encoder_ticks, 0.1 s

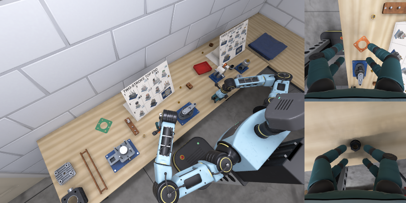R joints 62 80 -87 131 -110 75 -28, 334 -285 27, 0 0 -100, -15 -99 0, 36, tips 19 -26 131, 19 26 131, -19 26 131, -19 -26 131. L joints 111 82 -97 129 101 -99 -133, 359 302 220, 0 0 -100, 100 -1 0, 53, tips 19 35 131, 19 -35 131, -19 -35 131, -19 35 131. Torso joints 660. Base. Camera 227 537 1068, 35 -31 -88, -60 -80 4
2758,2961,1060,3538,798,2905,1730,36,19,-26,131,19,26,131,-19,26,131,-19,-26,131,3314,2981,942,3511,3196,923,532,53,19,35,131,19,-35,131,-19,-35,131,-19,35,131,660,0,0,2048

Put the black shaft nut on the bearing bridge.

2745,2955,1051,3528,782,2889,1734,36,19,-27,131,19,26,131,-19,26,131,-19,-26,131,3314,2981,942,3511,3196,923,532,53,19,34,131,19,-35,131,-19,-34,131,-19,36,131,660,0,0,2048
